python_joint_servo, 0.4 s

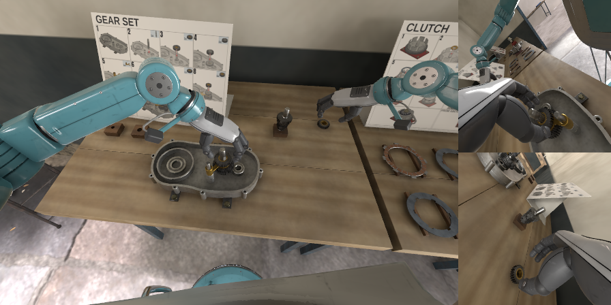R joints 76 73 -77 92 106 -42 -58, 551 -377 62, 28 -9 -96, 49 87 7, 47, tips 15 16 124, 24 78 125, 6 78 126. L joints 79 23 -73 101 91 -68 -29, 423 -23 92, -2 -2 -100, 18 98 -2, 47, tips 15 -15 125, 24 -77 126, 6 -78 126. Torso joints 255. Base. Head -6 55. Camera 160 -8 478, 57 -6 -82, -11 -99 0
right.servo_j([1.329, 1.273, -1.338, 1.610, 1.842, -0.729, -1.016])
right.gripper.move(0.047)
right.move_thumb(0.015, 0.016, 0.124)
right.move_index(0.024, 0.078, 0.125)
right.move_middle(0.006, 0.078, 0.126)
left.servo_j([1.380, 0.409, -1.278, 1.760, 1.593, -1.180, -0.506])
left.gripper.move(0.047)
left.move_thumb(0.015, -0.015, 0.125)
left.move_index(0.024, -0.077, 0.126)
left.move_middle(0.006, -0.078, 0.126)
torso.move(0.255)
base.move(0.000, 0.000, 0.000)
head.move(-0.112, 0.963)

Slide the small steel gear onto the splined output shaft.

right.servo_j([1.359, 1.023, -1.330, 1.168, 1.991, -1.057, -1.113])
right.move_index(0.023, 0.078, 0.125)
left.servo_j([1.472, 0.625, -1.153, 2.004, 1.658, -1.191, -0.542])
left.move_index(0.024, -0.078, 0.125)
head.move(-0.110, 0.962)
